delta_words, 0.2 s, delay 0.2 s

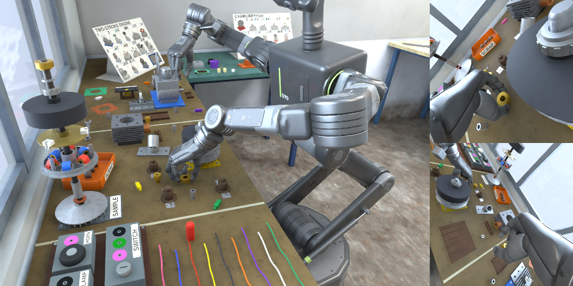R -111 350 1103, 0 100 -1, -63 0 -78, 11, tips 15 28 124, 15 65 125, 6 43 74, -10 40 66, -21 39 59. L -79 539 738, 0 100 0, 100 0 -7, 26, tips 15 -26 124, 24 -66 126, 6 -67 125, -10 -40 65, -21 -39 58. Base. Camera 555, 1 50 87, 100 -1 0

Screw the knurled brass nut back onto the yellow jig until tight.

R open 1t500500500i500500500m500500500r500500500l500500500 L up 17 close 15t501490498i499505498m500505498r500500496l501499496
